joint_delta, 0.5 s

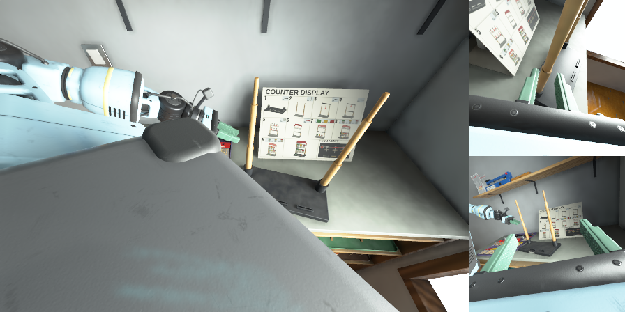R joints -4 46 29 109 146 -69 106, 362 -366 294, 40 90 19, 91 -40 0, 101. L joints 61 111 -75 131 -21 14 -79, 356 380 219, 68 -55 -50, -61 -79 3, 27. Torso joints 502. Base. Head 50 47. Camera 86 61 576, 43 52 -74, 77 -64 0

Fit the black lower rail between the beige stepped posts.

L591560393536602423530500 B500500500 E499500
